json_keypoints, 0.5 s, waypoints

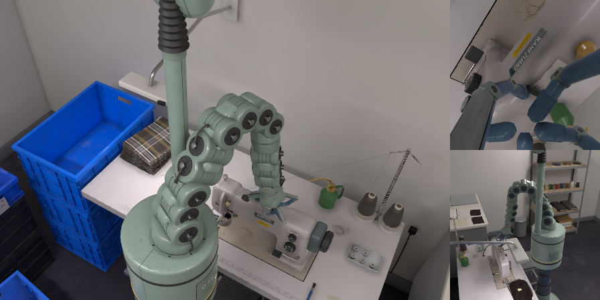R 189 378 1007, 4 30 -95, 28 91 30, 9, tips 0 0 192, 15 -5 133, 9 13 133, -9 13 133, -15 -5 133. Camera 486 -572 2318, -33 61 -71, 86 50 3
{"arm": {"points": [183.8, 341.6, 1121.4, 184.9, 364.8, 1002.8, 193.1, 391.0, 1011.5], "thumb": [0.0, -0.1, 191.6], "index": [14.7, -4.8, 133.0], "middle": [9.3, 12.8, 133.2], "ring": [-9.3, 12.8, 133.2], "little": [-14.7, -4.8, 133.0]}}

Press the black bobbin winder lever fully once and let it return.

{"arm": {"points": [169.4, 342.2, 1121.3, 170.5, 365.3, 1002.7, 178.8, 392.1, 1011.6], "thumb": [0.0, 0.6, 191.9], "index": [14.3, -4.7, 133.6], "middle": [9.0, 13.1, 133.1], "ring": [-9.0, 13.1, 133.1], "little": [-14.3, -4.7, 133.6]}}
